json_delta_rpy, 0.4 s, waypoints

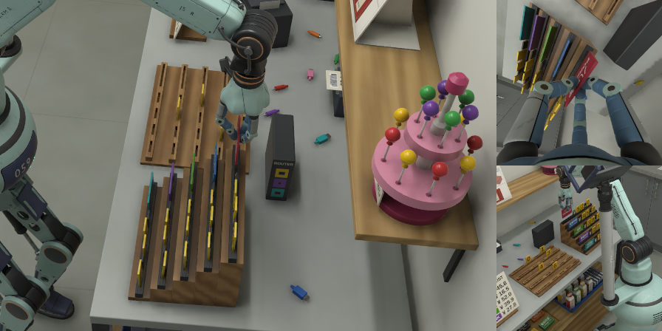R 555 52 1070, 0 0 -100, 95 30 0, 0, tips 0 -9 146, 6 4 145, -4 4 146. Base. Camera 804 -989 2132, -14 67 -73, 94 32 11

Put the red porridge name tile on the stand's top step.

{"arm": {"position": {"x": 5.5, "y": -5.8, "z": -18.2}, "rotation": {"roll": -0.3, "pitch": -0.2, "yaw": 0.0}, "grip": 0.23, "thumb": {"thumb_x": 0.0, "thumb_y": 26.7, "thumb_z": -17.5}, "index": {"index_x": -30.2, "index_y": -18.1, "index_z": -27.5}, "middle": {"middle_x": 28.9, "middle_y": -18.2, "middle_z": -28.9}}, "base": {"forward": 0.1, "left": 0.0, "turn_left": 0.0}}
